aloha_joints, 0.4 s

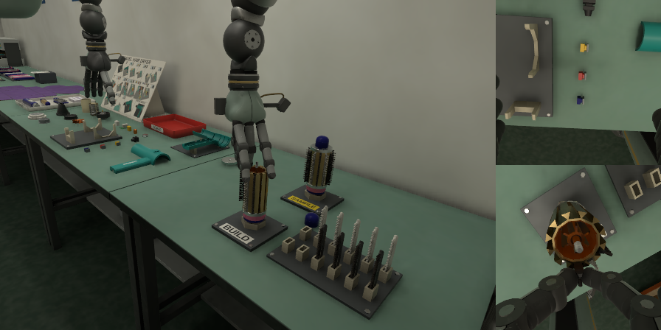R joints 95 46 -124 120 -68 -11 -84, 390 -265 157, -5 -10 -99, -42 -90 12, 0, tips 0 -9 145, 23 89 140, 0 9 147, -23 79 145. L joints -48 120 9 115 -44 3 -139, 402 437 182, 0 0 -100, 0 -100 0, 126, tips 0 76 145, 23 -74 147, 0 -74 147, -23 -74 147. Torso joints 831. Base. Camera -48 -697 404, 67 64 -38, 70 -71 4
[-0.830, 2.101, 0.161, 2.002, -0.765, 0.045, -2.420, 1.00, 0.000, 0.076, 0.145, 0.023, -0.074, 0.147, 0.000, -0.074, 0.147, -0.023, -0.074, 0.147, 1.667, 0.806, -2.171, 2.102, -1.187, -0.185, -1.460, 0.00, 0.000, -0.009, 0.145, 0.023, 0.089, 0.140, 0.000, 0.009, 0.147, -0.023, 0.079, 0.145, 0.831, 0.000, 0.000, 0.000]

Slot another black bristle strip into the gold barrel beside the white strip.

[-0.830, 2.101, 0.161, 2.003, -0.765, 0.045, -2.419, 1.00, 0.000, 0.076, 0.145, 0.023, -0.074, 0.147, 0.000, -0.074, 0.147, -0.023, -0.074, 0.147, 1.666, 0.806, -2.171, 2.101, -1.187, -0.185, -1.461, 0.05, 0.000, -0.013, 0.145, 0.023, 0.089, 0.140, 0.000, 0.013, 0.147, -0.023, 0.080, 0.145, 0.831, 0.000, 0.000, 0.000]
